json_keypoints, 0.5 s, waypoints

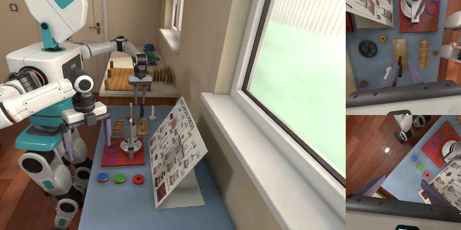R 339 -390 267, 0 0 -100, 73 69 0, 128. L 439 185 181, 0 -1 -100, -96 -29 0, 34. Base. Camera 596 -1013 786, 4 87 -49, 100 1 9
{"right": {"points": [339.0, -390.0, 387.0, 285.7, -440.7, 266.8, 393.1, -339.0, 267.2]}, "left": {"points": [439.4, 186.0, 301.4, 413.5, 177.2, 181.6, 464.9, 192.6, 181.3]}, "base": [0.0, 0.0, 0.000]}

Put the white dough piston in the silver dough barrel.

{"right": {"points": [339.2, -389.7, 386.8, 285.7, -440.7, 266.7, 393.2, -338.9, 266.9]}, "left": {"points": [517.6, 292.6, 256.5, 492.6, 283.9, 136.4, 543.3, 301.4, 136.5]}}
